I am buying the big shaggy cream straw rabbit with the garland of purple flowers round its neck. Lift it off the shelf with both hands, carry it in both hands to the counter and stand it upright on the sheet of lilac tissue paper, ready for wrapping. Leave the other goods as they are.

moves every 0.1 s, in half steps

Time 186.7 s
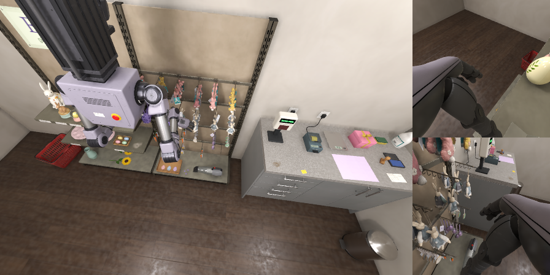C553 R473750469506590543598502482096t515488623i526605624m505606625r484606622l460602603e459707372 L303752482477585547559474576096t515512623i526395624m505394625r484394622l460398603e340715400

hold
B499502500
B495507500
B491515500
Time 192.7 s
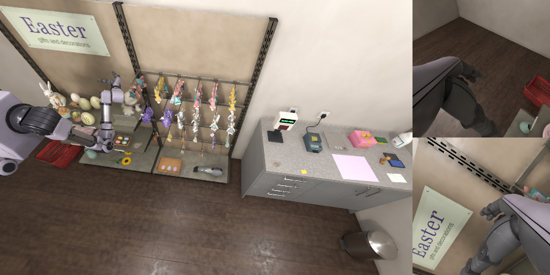C553 R337670504412494546545511588096t515488623i526605624m505606625r484606622l460602603e352715390 L195752433477585547559474576096t515512623i526395624m505394625r484394622l460398603e231715351

R512514517472504499500
R511510513478506500500
R509508507484506500500
R506504505
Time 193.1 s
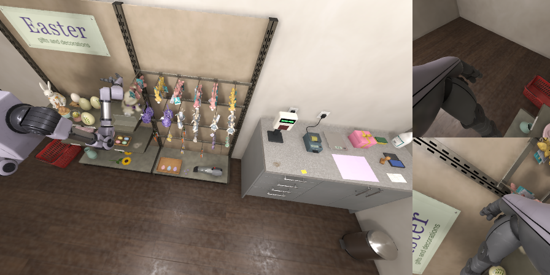C553 R339673506413501550548524584096t515488623i526605624m505606625r484606622l460602603e351714395 L195752433477585547559474576096t515512623i526395624m505394625r484394622l460398603e231715351

R502500502498500500500
hold
hold
L502502504500502498500
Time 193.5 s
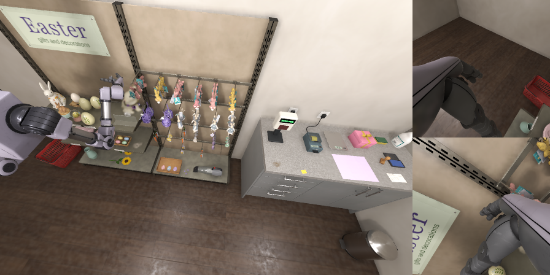C553 R339673507413501550548525584096t515488623i526605624m505606625r484606622l460602603e351714395 L195752433478585547559474576096t515512623i526395624m505394625r484394622l460398603e231715351

L514508522501508492500
L528514541502516484500
L536516554502522480500
L540514557502526478500
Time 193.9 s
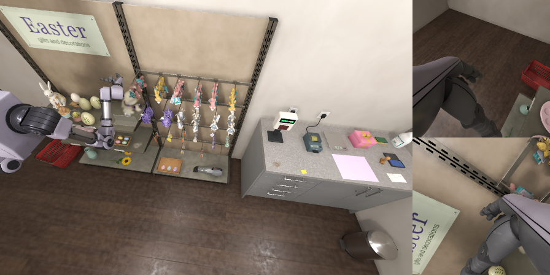C553 R339673507413501550548524584096t515488623i526605624m505606625r484606622l460602603e351714395 L202755442494587550565466568096t515512623i526395624m505394625r484394622l460398603e232716355

L546512561502528478500
L548508562504528478500
L549504564507530477500
L550502562506530479500
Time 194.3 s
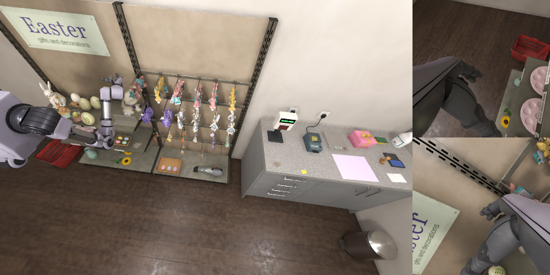C553 R339673507413501550548524584096t515488623i526605624m505606625r484606622l460602603e351714395 L214756456520584551571452551096t515512623i526395624m505394625r484394622l460398603e233718364

L552498562508530479500
L554494560508530479500
L552488560510530481500
L552486560512530483500
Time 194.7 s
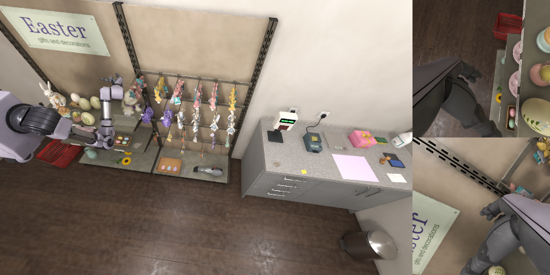C553 R339673507413501550548524584096t515488623i526605624m505606625r484606622l460602603e351714395 L226754469543576549573439531096t515512623i526395624m505394625r484394622l460398603e235720373

L552484556512530483500
L554480556514530483500
L554474556514530483500
L554472554514528483500
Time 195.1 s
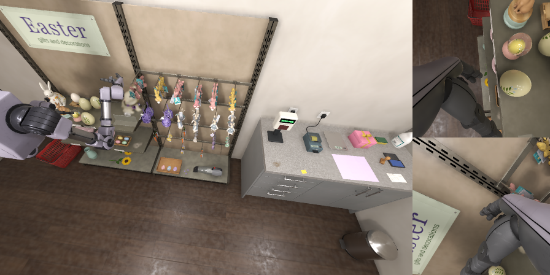C553 R339673507413501550548524584096t515488623i526605624m505606625r484606622l460602603e351714395 L238750480560566545570429511096t515512623i526395624m505394625r484394622l460398603e237720381

L552468554516530484500
L553464550518530484500
L551462548518528486500
L551460546520528486500
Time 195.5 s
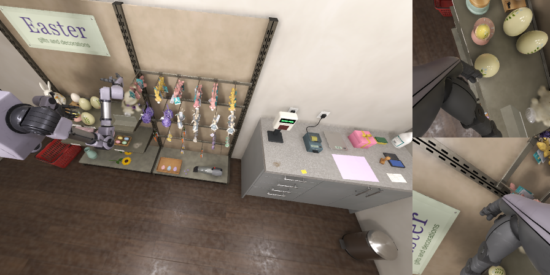C553 R339673507413501550548524584096t515488623i526605624m505606625r484606622l460602603e351714395 L252741492578552536559421484096t515512623i526395624m505394625r484394622l460398603e238719390

L551456546520528486500
L550452544521528488500
L550448542521528488500
L550448538521526488500
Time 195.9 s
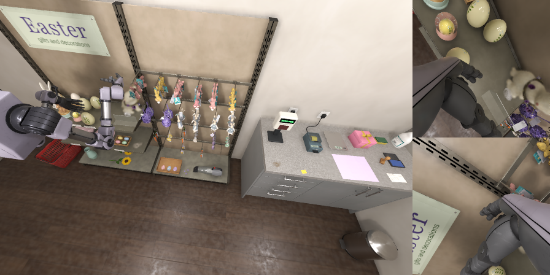C553 R339673507413501550548524584096t515488623i526605624m505606625r484606622l460602603e351714395 L263730501589539525546421460096t515512623i526395624m505394625r484394622l460398603e239717399

L548446536523526488500
L547444533523526488500
L545442533523524488500
L545438531525522489500
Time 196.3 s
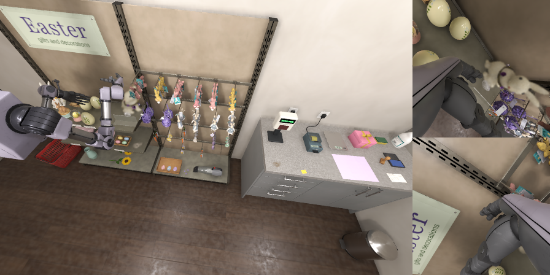C553 R339673507413501550548524584096t515488623i526605624m505606625r484606622l460602603e351714395 L273719507595529515532425442096t515512623i526395624m505394625r484394622l460398603e241715407

L545434527527524489500
L542436525525524489500
L540432523527522489500
L540430521527522489500
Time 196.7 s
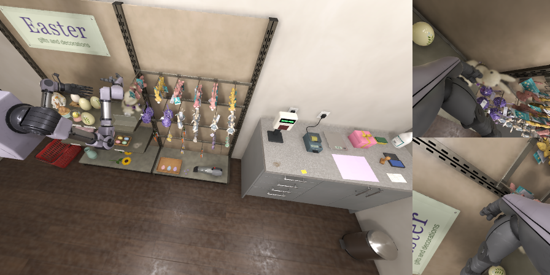C553 R339673507413501550548524584096t515488623i526605624m505606625r484606622l460602603e351714395 L284702512598518501512439422096t515512623i526395624m505394625r484394622l460398603e242712415

L538430516527522489500
L536428516529520489500
L535428514529518489500
L533426512529518489500
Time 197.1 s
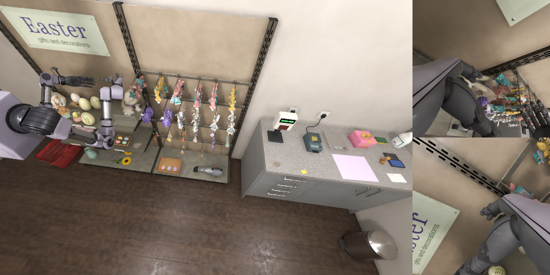C553 R339673507413501550548524584096t515488623i526605624m505606625r484606622l460602603e351714395 L292686515599511489495457410096t515512623i526395624m505394625r484394622l460398603e244708422

L531426507527518489500
L530430505527516489500
L524438503525514491500
L520446502521512492500
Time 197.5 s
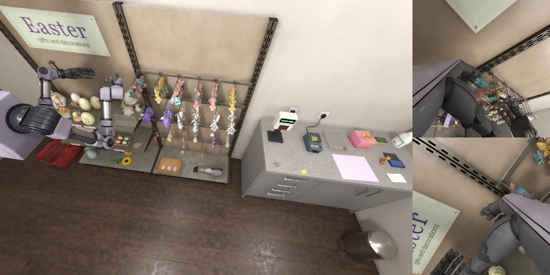C553 R339673507413501550548524584096t515488623i526605624m505606625r484606622l460602603e351714395 L298671515597507479481477405096t515512623i526395624m505394625r484394622l460398603e245703429

L510468501511506495500
hold
hold
hold
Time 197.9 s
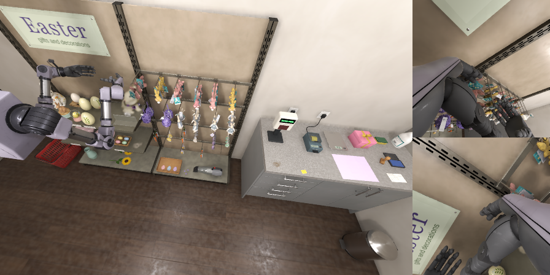C553 R339673507413501550548524584096t515488623i526605624m505606625r484606622l460602603e351714395 L298668515597507477479480404096t515512623i526395624m505394625r484394622l460398603e245702430

hold
R500504500 L500504500
R500512500e500512500 L500512500e500512500
R500522500e500524500 L500522500e500524500
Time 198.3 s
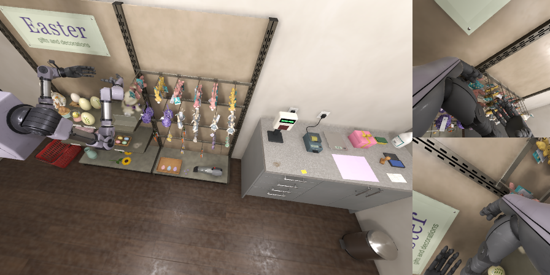C553 R339675507413501550548524584096t515488623i526605624m505606625r484606622l460602603e351715395 L298670515597507477479480404096t515512623i526395624m505394625r484394622l460398603e245703430

R500530498e500532502 L500528500e502532500
R500534500e500536500 L500534500e500536500
R500542500e498540498 L500542500e500540498
R500550500e498544496 L500552500e498544496
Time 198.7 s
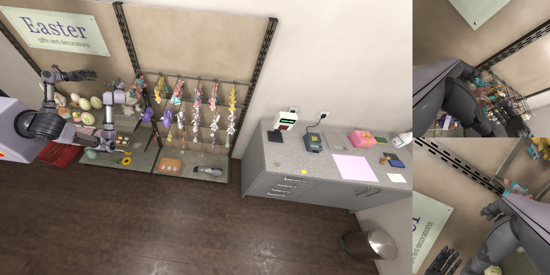C553 R339683507413501550548524584096t515488623i526605624m505606625r484606622l460602603e351722395 L298679515597507478479480404096t515512623i526395624m505394625r484394622l460398603e245711430

R500552500e498544496 L500552500e498546496
R500546500e498542498 L500544500e500544498
R500540500e500542500 L500540500e500542500
R500542500e500542500 L500542500e500542500
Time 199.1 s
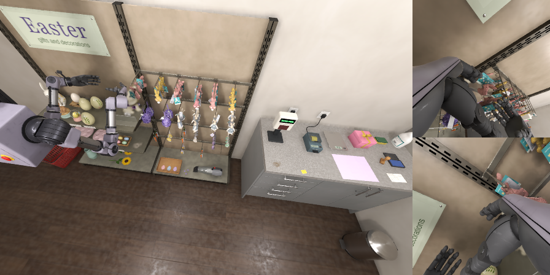C553 R339693507413501550548524584096t515488623i526605624m505606625r484606622l460602603e351732394 L298689515597507478479480404096t515512623i526395624m505394625r484394622l460398603e245720430

R500544500e500542500 L500544500e500544498
R500540500e500540502 L500540500e500540500
R500540500e500540500 L500540500e500542500
R500538500e500540500 L500540500e500540500
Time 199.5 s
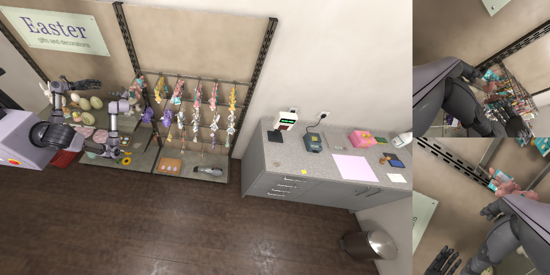C553 R339701507413501550548524584096t515488623i526605624m505606625r484606622l460602603e351741394 L298697515597507477479480404096t515512623i526395624m505394625r484394622l460398603e245730430

R500538500e500540502 L500538500e500540500
R500540500e500540500 L500540500e500540500
R500542500e500542500 L500540500e500542500
R500544500e500542500 L500544500e500542500
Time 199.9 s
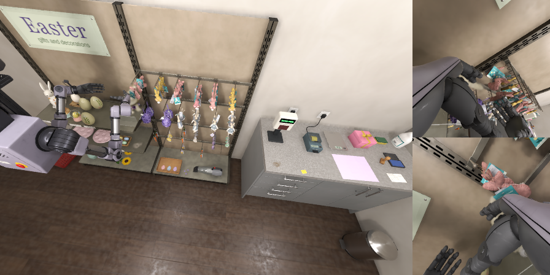C553 R339711507413501550548524584096t515488623i526605624m505606625r484606622l460602603e351750394 L298707515597507477479480404096t515512623i526395624m505394625r484394622l460398603e245738430

R500540500e500542500 L500542500e500542500
R500540500e500540500 L500542500e500542500
R500540500e500540500 L500538500e500540500
R500542500e500540500 L500540500e500540500
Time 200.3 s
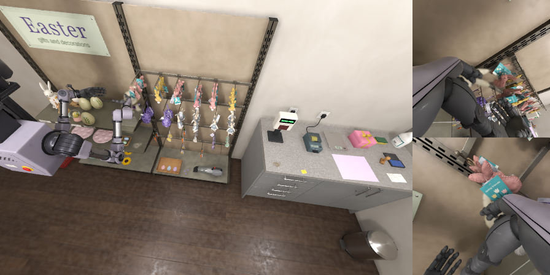C553 R339720507413501550548524584096t515488623i526605624m505606625r484606622l460602603e351759394 L298716515597507477479480404096t515512623i526395624m505394625r484394622l460398603e245747430

R500538500e500540502 L500538500e500540500
R500538500e500540502 L500538500e500540500
R500542500e500542500 L500542500e500542500
R500540500e500542500 L500540500e500542500
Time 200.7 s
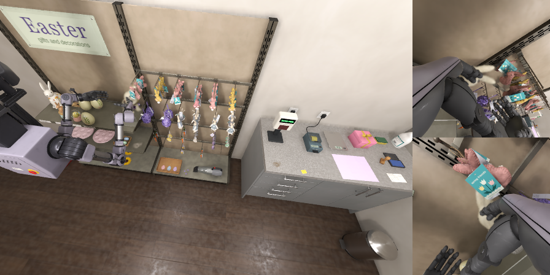C553 R339729507413501550548524584096t515488623i526605624m505606625r484606622l460602603e351768394 L298725515597507477479480404096t515512623i526395624m505394625r484394622l460398603e245756430

R500542500e500542500 L500544500e500542500
R500540500e500540500 L500540500e500540500
R500540500e500540500 L500540500e500540500
R500540500e500540500 L500540500e500540500
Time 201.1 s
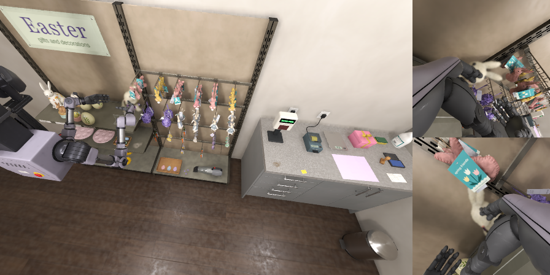C553 R339738507413501550548524584096t515488623i526605624m505606625r484606622l460602603e351777394 L298734515597507477479480404096t515512623i526395624m505394625r484394622l460398603e245765430

R500538500e500540502 L500538500e502540500
R500532500e500538504 L500530500e502538502
R500524500e501532506 L500522500e502532504
R500514500e500520504 L500514500e502520502
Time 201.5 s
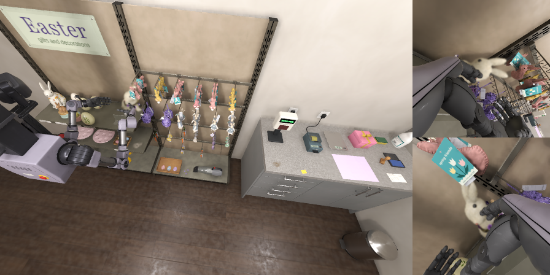C553 R339744507413501550548524584096t515488623i526605624m505606625r484606622l460602603e351785395 L298740515597507477479480404096t515512623i526395624m505394625r484394622l460398603e245773430

hold
hold
hold
hold
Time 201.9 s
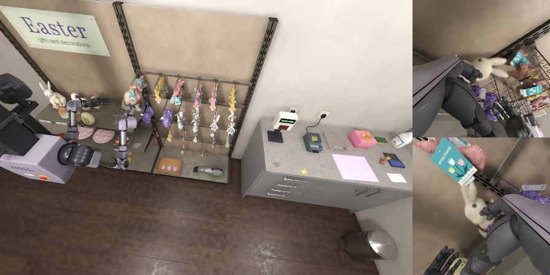C553 R339744507413501550548524584096t515488623i526605624m505606625r484606622l460602603e351786395 L298740515597507477479480404096t515512623i526395624m505394625r484394622l460398603e245774430

hold
hold
Rt517509502i501507497m500503500r500501500
Rt548539497i502520490m500516497r499508498l500502499
